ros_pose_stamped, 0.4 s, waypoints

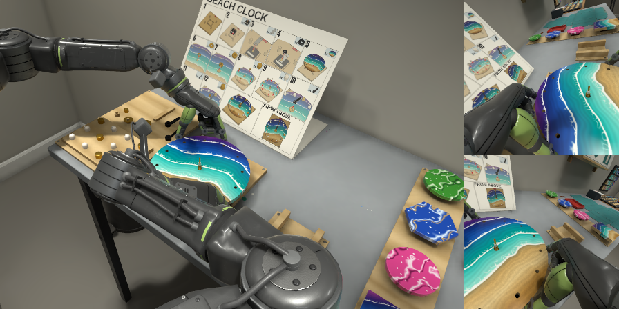R 436 11 24, 23 26 -94, 80 -59 3, 69, tips 14 -8 122, 15 108 123, 6 44 75, -10 40 67, -21 39 59. L 556 169 24, -17 -28 -94, -81 58 -3, 67, tips 13 11 122, 15 -99 125, 7 -43 74, -10 -40 66, -21 -39 60. Base. Camera 204 -349 571, 48 56 -68, 79 -61 6
right_pose: {position: {x: 0.4358, y: 0.0108, z: 0.0240}, orientation: {x: -0.878, y: -0.445, z: -0.165, w: 0.066}}
right_gripper: {position: 0.0690}
right_thumb: {thumb_x: 0.0144, thumb_y: -0.0082, thumb_z: 0.1221}
right_index: {index_x: 0.0152, index_y: 0.1078, index_z: 0.1228}
right_middle: {middle_x: 0.0059, middle_y: 0.0439, middle_z: 0.0746}
right_ring: {ring_x: -0.0101, ring_y: 0.0398, ring_z: 0.0668}
right_little: {little_x: -0.0211, little_y: 0.0387, little_z: 0.0593}
left_pose: {position: {x: 0.5563, y: 0.1693, z: 0.0243}, orientation: {x: 0.447, y: -0.878, z: 0.088, w: 0.144}}
left_gripper: {position: 0.0674}
left_thumb: {thumb_x: 0.0131, thumb_y: 0.0113, thumb_z: 0.1220}
left_index: {index_x: 0.0152, index_y: -0.0989, index_z: 0.1254}
left_middle: {middle_x: 0.0066, middle_y: -0.0432, middle_z: 0.0739}
left_ring: {ring_x: -0.0096, ring_y: -0.0401, ring_z: 0.0659}
left_little: {little_x: -0.0211, little_y: -0.0390, little_z: 0.0596}
base: {forward: 0.0000, left: 0.0000, turn_left: 0.000}

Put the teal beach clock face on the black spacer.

right_pose: {position: {x: 0.4340, y: 0.0089, z: 0.0236}, orientation: {x: -0.878, y: -0.446, z: -0.161, w: 0.068}}
right_gripper: {position: 0.0679}
right_thumb: {thumb_x: 0.0186, thumb_y: -0.0078, thumb_z: 0.1227}
right_index: {index_x: 0.0186, index_y: 0.1094, index_z: 0.1224}
right_middle: {middle_x: 0.0059, middle_y: 0.0435, middle_z: 0.0750}
right_ring: {ring_x: -0.0102, ring_y: 0.0399, ring_z: 0.0665}
right_little: {little_x: -0.0207, little_y: 0.0387, little_z: 0.0593}
left_pose: {position: {x: 0.5574, y: 0.1699, z: 0.0224}, orientation: {x: 0.446, y: -0.878, z: 0.089, w: 0.151}}
left_gripper: {position: 0.0605}
left_thumb: {thumb_x: 0.0193, thumb_y: 0.0081, thumb_z: 0.1230}
left_index: {index_x: 0.0187, index_y: -0.0927, index_z: 0.1275}
left_middle: {middle_x: 0.0066, middle_y: -0.0439, middle_z: 0.0731}
left_ring: {ring_x: -0.0097, ring_y: -0.0402, ring_z: 0.0654}
left_little: {little_x: -0.0209, little_y: -0.0390, little_z: 0.0596}
base: {forward: -0.0004, left: 0.0005, turn_left: 0.000}
